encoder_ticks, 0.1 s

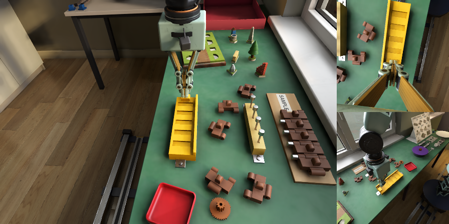R joints -22 53 100 0 27 -30, 769 299 89, 0 0 -100, -78 62 0, 0. Torso joints 250. Base. Camera 467 -161 527, 32 64 -70, 85 -52 -8
1798,2651,3188,2050,2355,1709,0,250,0,0,2048

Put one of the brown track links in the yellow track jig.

1801,2648,3184,2050,2362,1705,27,250,0,0,2048
